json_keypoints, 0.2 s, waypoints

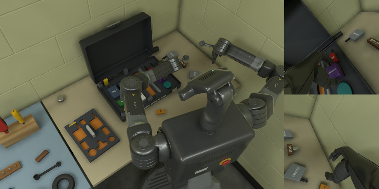R 502 -399 143, -1 0 -100, 77 -64 0, 44, tips 15 17 124, 24 76 125, 7 76 125, -10 40 66, -21 39 59. L 555 -94 66, 0 0 -100, -97 -24 0, 43, tips 16 -16 125, 24 -74 126, 7 -74 126, -10 -43 56, -22 -42 51. Base. Camera -319 355 1268, 53 -20 -82, -35 -94 0
{"right": {"points": [503.1, -398.4, 263.3, 477.8, -378.3, 143.4, 526.7, -419.4, 143.2], "thumb": [15.1, 17.4, 124.4], "index": [23.6, 76.1, 125.3], "middle": [6.6, 76.4, 125.1], "ring": [-9.7, 39.9, 65.8], "little": [-21.1, 39.2, 59.2]}, "left": {"points": [555.5, -94.4, 185.8, 524.9, -101.7, 65.8, 585.6, -86.6, 65.7], "thumb": [15.6, -16.4, 124.6], "index": [24.2, -74.2, 126.0], "middle": [6.7, -73.8, 125.5], "ring": [-10.1, -43.2, 55.8], "little": [-22.1, -41.8, 50.6]}, "base": [0.0, 0.0, 0.000]}

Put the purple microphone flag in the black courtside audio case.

{"right": {"points": [502.0, -399.1, 263.2, 477.7, -379.0, 143.2, 526.4, -419.5, 143.2], "thumb": [15.3, 17.4, 124.5], "middle": [6.6, 76.5, 125.4], "ring": [-9.8, 39.8, 65.5], "little": [-20.9, 39.1, 59.3]}, "left": {"points": [555.7, -95.1, 184.7, 532.2, -100.8, 64.7, 578.3, -89.1, 64.6], "thumb": [17.1, -38.6, 120.4], "index": [23.2, -64.0, 124.3], "middle": [6.2, -63.7, 122.4], "ring": [-10.4, -42.6, 56.1], "little": [-21.7, -41.9, 50.9]}, "base": [0.0, 0.1, 0.000]}
